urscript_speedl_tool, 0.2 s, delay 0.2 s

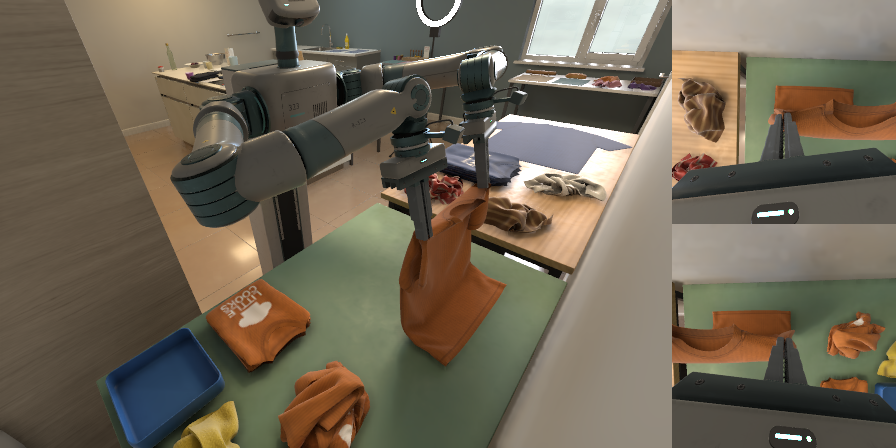R 165 380 506, 20 96 -19, -80 5 -59, 4. L 365 379 712, 20 96 -19, -57 -5 -82, 4. Base. Camera 699, -2 57 82, 100 4 0

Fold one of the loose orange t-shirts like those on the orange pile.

speedl(in_tool([0.000, 0.000, 0.000, 0.00, 0.00, 0.00]), a=5) # right
rq_move(255) # right
speedl(in_tool([0.001, 0.002, 0.001, 0.00, 0.00, 0.00]), a=5) # left
rq_move(255) # left
set_base([0.000, 0.000, 0.00])
